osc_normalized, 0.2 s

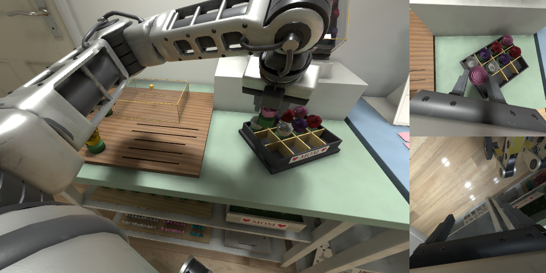R 221 -360 93, 0 0 -100, 0 100 0, 110. L 459 91 136, 50 6 -87, 12 -99 0, 39. Base. Head 32 42. Camera 111 44 342, 62 39 -68, 53 -85 0

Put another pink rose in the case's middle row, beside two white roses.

[0.000, 0.000, 0.000, 0.000, 0.000, 0.000, -1.00, 0.030, -0.077, -0.005, 0.000, 0.000, 0.000, 0.99, 0.000, 0.000, 0.000, 0.000, 0.000]
